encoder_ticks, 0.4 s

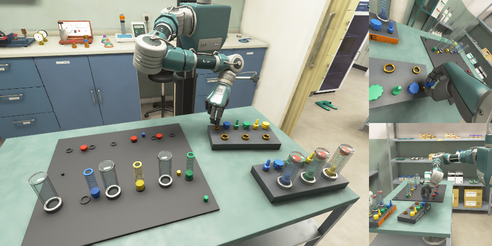R joints 80 39 -100 124 50 -113 141, 445 -138 76, 3 -3 -100, 55 -83 4, 11, tips 15 35 124, 23 62 125, 6 60 125, -10 43 56, -22 42 51. Torso joints 735. Base. Camera 952 -562 501, -72 39 -57, 45 89 4
2960,2491,906,3460,2616,768,3651,11,15,35,124,23,62,125,6,60,125,-10,43,56,-22,42,51,735,0,0,2048

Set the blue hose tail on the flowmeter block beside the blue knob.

2982,2476,863,3447,2631,790,3670,0,16,51,118,22,54,122,6,52,121,-10,43,56,-21,41,51,735,0,0,2048
